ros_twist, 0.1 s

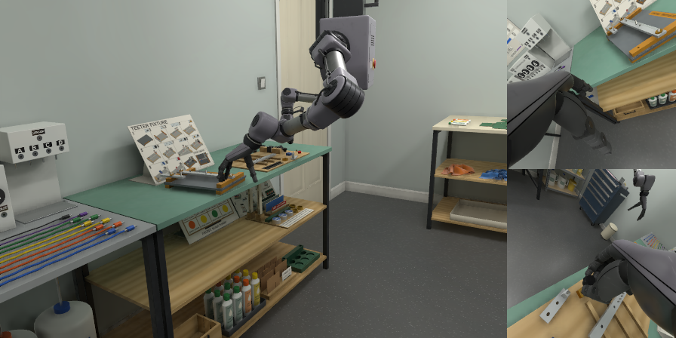R 351 -393 115, 0 0 -100, -26 97 0, 17, tips 15 30 124, 22 62 126, 5 63 125, -12 42 56, -28 40 51. L 320 390 133, 0 0 -100, -100 0 0, 96, tips 15 12 123, 26 -105 124, 5 -106 125, -16 -106 122, -40 -102 103. Base. Camera -237 1685 541, 35 -90 -26, -94 -35 -4

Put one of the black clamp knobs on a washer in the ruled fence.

right_twist: {linear: {x: 0.000, y: 0.000, z: 0.000}, angular: {x: 0.00, y: 0.00, z: 0.00}}
right_gripper: {position: 0.003}
right_thumb: {thumb_x: 0.000, thumb_y: 0.000, thumb_z: 0.000}
right_index: {index_x: 0.000, index_y: 0.000, index_z: 0.000}
right_middle: {middle_x: 0.000, middle_y: 0.000, middle_z: 0.000}
right_ring: {ring_x: 0.000, ring_y: 0.000, ring_z: 0.000}
right_little: {little_x: 0.000, little_y: 0.000, little_z: 0.000}
left_twist: {linear: {x: 0.000, y: 0.000, z: 0.000}, angular: {x: 0.00, y: 0.00, z: 0.00}}
left_gripper: {position: 0.096}
left_thumb: {thumb_x: 0.000, thumb_y: 0.000, thumb_z: 0.000}
left_index: {index_x: 0.000, index_y: 0.000, index_z: 0.000}
left_middle: {middle_x: 0.000, middle_y: 0.000, middle_z: 0.000}
left_ring: {ring_x: 0.000, ring_y: 0.000, ring_z: 0.000}
left_little: {little_x: 0.000, little_y: 0.000, little_z: 0.000}
cmd_vel: {linear: {x: 0.000, y: 0.000}, angular: {z: 0.00}}
